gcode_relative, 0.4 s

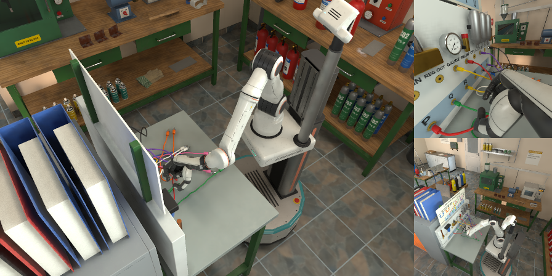R 649 161 124, 60 19 -77, 35 -94 4, 11, tips 24 44 155, 25 90 156, 9 62 105, -14 57 94, -30 55 86. Base. Camera 831 953 1409, -26 -58 -77, -92 39 1

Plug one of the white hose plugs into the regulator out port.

G91 G1 X-20.3 Y-8.4 Z20.0 A-6.3 B3.3 C14.1 S10.8
M100 (little) -0.4 1.0 -1.4
